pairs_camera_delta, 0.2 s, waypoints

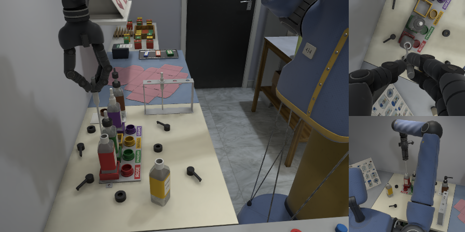R -237 -93 756, 2 83 56, 88 -28 39, 0, tips 0 -12 177, 15 9 178, -15 12 178. Base. Camera 710, 0 -83 -55

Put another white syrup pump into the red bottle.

position x=+2 y=+35 z=+20 rotation rx=+0.3 ry=+0.2 rz=-0.4 grip=-1 thumb thumb_x=+0 thumb_y=+3 thumb_z=-1 index index_x=+0 index_y=-3 index_z=-1 middle middle_x=+0 middle_y=-2 middle_z=-1 | base forward=+0 left=+0 turn_left=+0.0
